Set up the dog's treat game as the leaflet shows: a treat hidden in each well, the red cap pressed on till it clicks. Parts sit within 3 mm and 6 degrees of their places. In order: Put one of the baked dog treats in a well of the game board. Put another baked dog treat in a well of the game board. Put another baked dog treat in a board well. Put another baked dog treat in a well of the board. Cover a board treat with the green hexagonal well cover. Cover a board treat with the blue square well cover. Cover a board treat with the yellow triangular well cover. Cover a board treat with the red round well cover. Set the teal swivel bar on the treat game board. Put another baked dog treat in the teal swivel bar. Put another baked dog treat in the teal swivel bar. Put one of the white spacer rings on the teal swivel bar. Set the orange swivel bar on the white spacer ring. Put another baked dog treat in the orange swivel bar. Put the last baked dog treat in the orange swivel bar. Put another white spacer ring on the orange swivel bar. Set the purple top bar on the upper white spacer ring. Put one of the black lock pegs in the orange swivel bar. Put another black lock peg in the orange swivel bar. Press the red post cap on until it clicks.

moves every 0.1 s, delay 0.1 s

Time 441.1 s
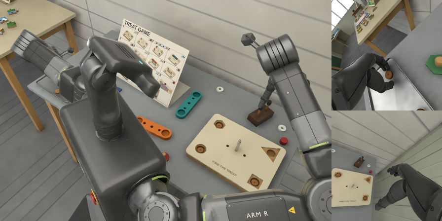C549 R582638383500600500584500554096t515488623i521606624m504606625r487607622l472604602e582622299 L354749522500600500570500429038t515480624i523427625m506427625r491460566l479461559e382647446

Lt500492500i500508500m500507500
Lt500496499i500502499m500502499r500500499l500500499
Lr500500497l500500498
Ll500500497
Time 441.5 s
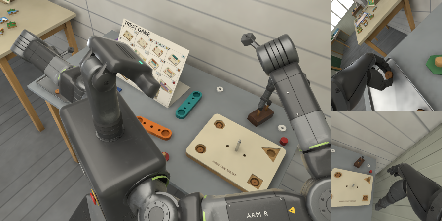C549 R582638383500600500584500554096t515488623i521606624m504606625r487607622l472604602e582622299 L354748522500600500570500429022t515473625i524436626m507435626r491460566l479461559e382647446

Lt500495499i500503499m500503499r500500497
Li500503500l500499498
hold
Lr499499499
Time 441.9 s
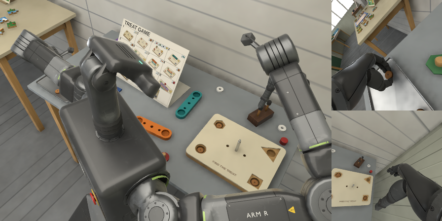C549 R582638383500600500584500554096t515488623i521606624m504606625r487607622l472604602e582622299 L354749522500600500570500429022t515472624i524435625m507435625r491460562l479460556e382647446

hold
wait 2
L503498499
L504498498
hold
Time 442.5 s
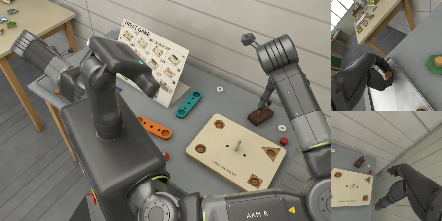C549 R582638383500600500584500554096t515488623i521606624m504606625r487607622l472604602e582622299 L354748522500600500570500429022t515472624i524436625m507435625r490459561l478460555e382647446

hold
hold
L501490500
L504482499500501500500
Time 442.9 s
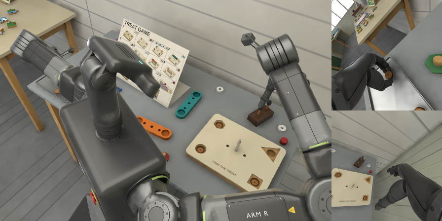C549 R582638383500600500584500554096t515488623i521606624m504606625r487607622l472604602e582622299 L354748521500600500570500429022t515472624i524436625m507435625r490459561l478460555e381647446

L516476493500504500500
L532477487500507500500
L546481483500510500500
L555488480500512500500
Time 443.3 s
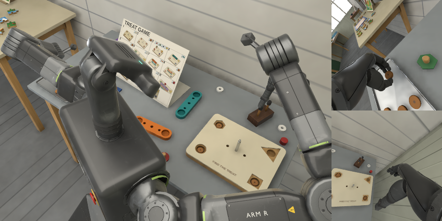C549 R582638383500600500584500554096t515488623i521606624m504606625r487607622l472604602e582622299 L362740518500600500566500425022t515472624i524436625m507435625r490459561l478460555e378641440

L558494479500514500500
L559497479500514500500e493498488
L558498479500514499500e495502492
L558498479499513499500e497502496
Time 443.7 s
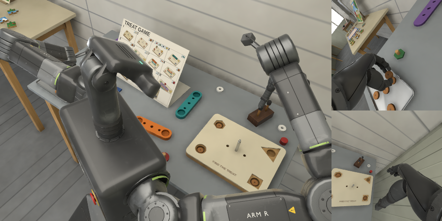C549 R582638383500600500584500554096t515488623i521606624m504606625r487607622l472604602e582622299 L385738511499600501551501414022t515472624i524436625m507435625r490459561l478460555e374638434

L558498479499513500500
L559497479500514500500
L558498479500514500500
L558498478500514499500
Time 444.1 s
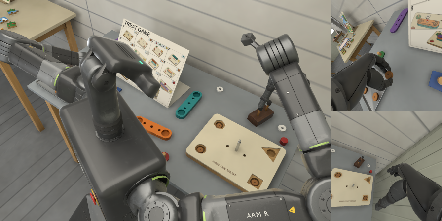C549 R582638383500600500584500554096t515488623i521606624m504606625r487607622l472604602e582622299 L408737503499600501534501406022t515472624i524436625m507435625r490459561l478460555e374639434

L557498479499513500500
L557497479499513500500
L558497479500514500500
L557498478500514500500
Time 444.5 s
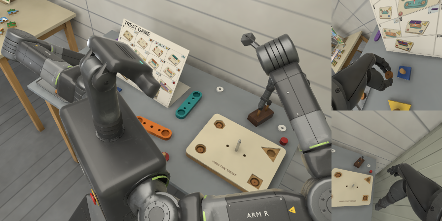C549 R582638383500600500584500554096t515488623i521606624m504606625r487607622l472604602e582622299 L431736495500600500516500401022t515472624i524436625m507435625r490459561l478460555e377641440

L558498478500514500500
L557498479500513500500t501495499m500502500r500499499
L557498478500513499500
L558497477499514499500
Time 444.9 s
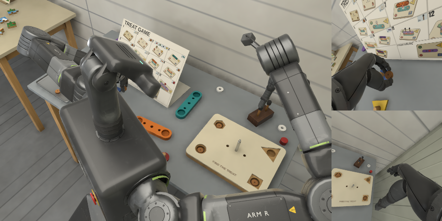C549 R582639383500600500584500554096t515488623i521606624m504606625r487607622l472604602e582622299 L454736486500600501497501400022t515472624i524436626m507435625r490459561l478460555e385645450

L556497477499514500500
L556497476500513500500
L556498475500513500500
L555498475500514500500
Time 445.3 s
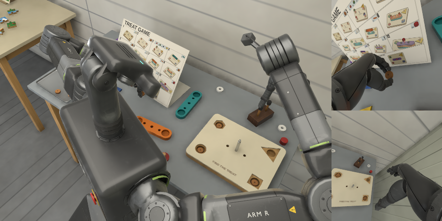C549 R582639383500600500584500554096t515488623i521606624m504606625r487607622l472604602e582622299 L476735477500600500478500402022t516472624i524436626m507435626r490459561l478460555e398652462

L555497475500514500500
L555497474500514500500e550512520
L554497473500513500500
L555497473500514499500
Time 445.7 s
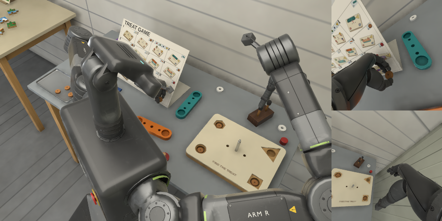C549 R583639383500600500584500554096t515488623i521606624m504606625r487607622l472604602e582622299 L498735468500600500460500408022t516472624i524436626m507435626r490459561l478460555e416658471

L554497471500514499500
L553497471500514500500
L553497471500514500500e555506502
L553497470500514500500
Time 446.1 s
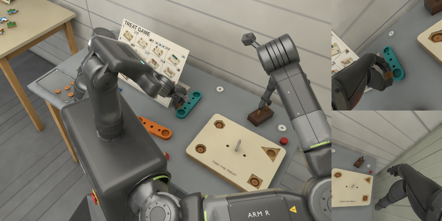C549 R583639383500600500584500554096t515488623i521606624m504606625r487607622l472604602e582622299 L520734457500600500443500418022t516472624i524436626m507435626r490459561l478460555e438662475

L552497470500514499500
L552497469500513499500
L551497469500513499500e551502488
L552497468500514500500
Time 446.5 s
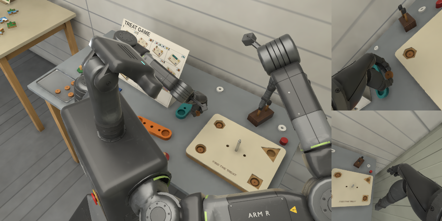C549 R583639383500600500584500554096t515488623i521606624m504606625r487607622l472604602e582622299 L542733445500600500429500430022t516472624i524436626m507435626r490459561l478460555e459665474

L551496470500514499500
L551497470500514499500
L551497469500514499500e543500479
L551497469500514499500e543498476
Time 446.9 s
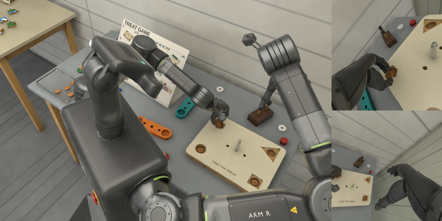C549 R583639383500600500584500554096t515488623i521606624m504606625r487607622l472604602e582622299 L563733434499600500416499445022t516472624i524436626m507435626r490459561l478460555e478665468

L552496469500514499500
L551497470500514499500
L551497470500514499500
L551497470500514499500e538500464
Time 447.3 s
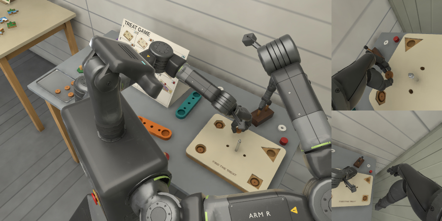C549 R583639383500600500584500554096t515488623i521606624m504606625r487607622l472604602e582622299 L584732422500600500407500463022t516472624i524436626m507435626r490459561l478460555e495665458

L551498470500514499500
L551499471501513499500
L549502471500513499500
L545505474500512499500e527516447
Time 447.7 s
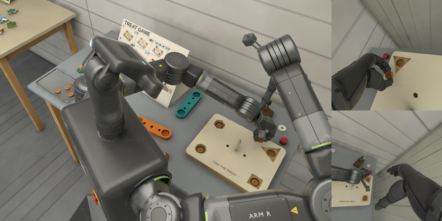C549 R583639383500600500584500554096t515488623i521606624m504606625r487607622l472604602e581622299 L606732410499600500402499481022t516472624i524436626m507435626r490459561l478460555e510666442

L531511482500509499500e518518456
L517515490500505499500
L506511498
hold
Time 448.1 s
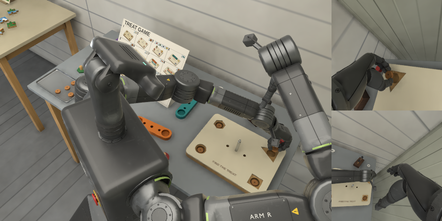C549 R583639382500600500584500554096t515488623i521606624m504606625r487607622l472604602e581622299 L617736403499600500400499492022t516472624i524436626m507435626r490459561l478460555e519671424

hold
hold
hold
hold
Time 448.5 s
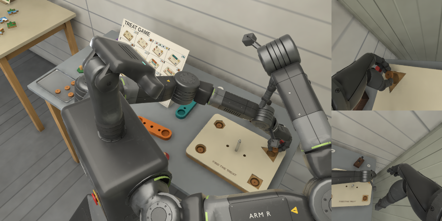C549 R583639383500600500584500554096t515488623i521606624m504606625r487607622l472604602e581622299 L618737403500600500400500492022t516472624i524436626m507435626r490459561l478460555e519672423

hold
L497499501
L496499501
hold
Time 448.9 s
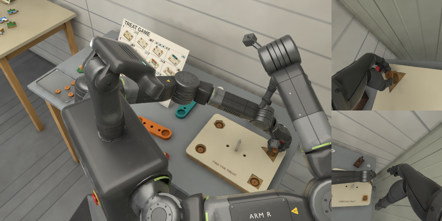C549 R583639383500600500584500554096t515488623i521606624m504606625r487607622l472604602e581622299 L617737403500600500400500492022t516472624i524436626m507435626r490459561l478460555e519672424

hold
hold
L496503499
L494508499
L494511500
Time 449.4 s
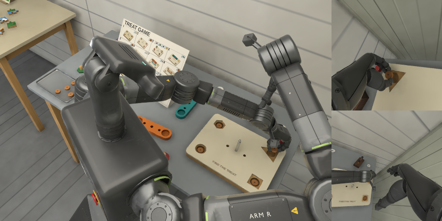C549 R583639383500600500584500554096t515488623i521606624m504606625r487607622l472604602e582622299 L617737403500600500400500492022t516472624i524436626m507435626r490459561l478460555e518672424

L497509501
L498505500
L499501500
hold
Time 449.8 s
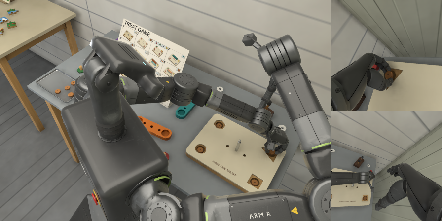C549 R583639383500600500584500554096t515488623i521606624m504606625r487607622l472604602e582622299 L616741403500600500400500492022t516472624i524436626m507435626r490459561l478460555e518675424

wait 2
Lt500498500i500501500
Lt499500500i500501500m500501500
Lt500501500i500499500m500499500
Lt500501500i500498500m500498500
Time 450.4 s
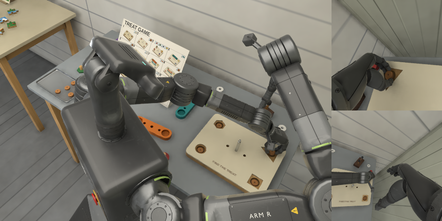C549 R583639383500600500584500554096t515488623i521606624m504606625r487607622l472604602e581622299 L616742403500600500400500492023t516473624i524435626m507435626r490459561l478460555e518675424

Lt500502500i500497500m500497500
Lt500503500i500497500m500497500
Lt500508500i500491500m500491500r500500502l500500501
Lt500508500i500491500m500491500r500501503l500501503
